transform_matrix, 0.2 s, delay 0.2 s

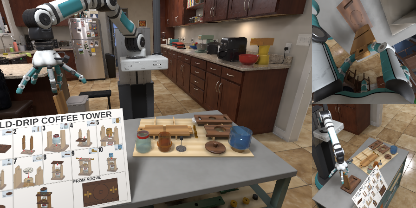R 604 -395 300, 0 0 -100, 3 -100 0, 158, tips 0 -118 127, 25 -6 148, 69 95 129, -69 95 129, -26 -8 148. Base. Camera 1380 -133 502, -91 19 -37, 21 98 -2
matrix: 0.999 0.034 -0.004 0.604 0.034 -0.999 0.002 -0.395 -0.004 -0.002 -1.000 0.300; gripper: 0.158; thumb: 0.000 -0.118 0.127; index: 0.025 -0.006 0.148; middle: 0.069 0.095 0.129; ring: -0.069 0.095 0.129; little: -0.026 -0.008 0.148
base: 0.000 0.000 0.000

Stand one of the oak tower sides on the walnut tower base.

matrix: 0.999 0.034 -0.004 0.603 0.034 -0.999 0.003 -0.411 -0.004 -0.003 -1.000 0.300; index: 0.012 -0.005 0.142; middle: 0.068 0.094 0.130; little: -0.012 -0.007 0.143
